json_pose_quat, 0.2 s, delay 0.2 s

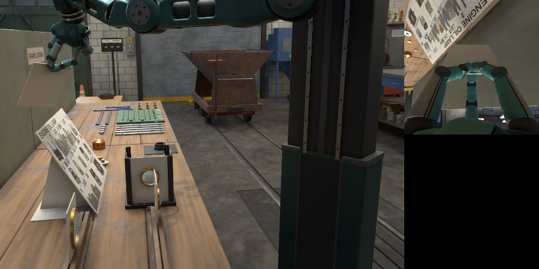R 296 -654 441, 24 -54 -81, 86 -28 44, 0, tips 0 -6 151, 5 3 151, -9 5 152. Base. Camera 840 472 517, -69 -68 -23, -70 72 -1
{"arm": {"position": [0.296, -0.654, 0.441], "rotation": [0.305, 0.798, 0.518, -0.049], "gripper": 0.000, "thumb": [0.000, -0.006, 0.151], "index": [0.005, 0.003, 0.151], "middle": [-0.009, 0.005, 0.152]}, "base": [0.000, 0.000, 0.000]}

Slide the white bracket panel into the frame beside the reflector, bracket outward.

{"arm": {"position": [0.186, -0.624, 0.408], "rotation": [0.148, 0.677, 0.717, -0.075], "gripper": 0.039, "thumb": [0.000, 0.022, 0.131], "index": [-0.028, -0.016, 0.118], "middle": [0.026, -0.015, 0.120]}}
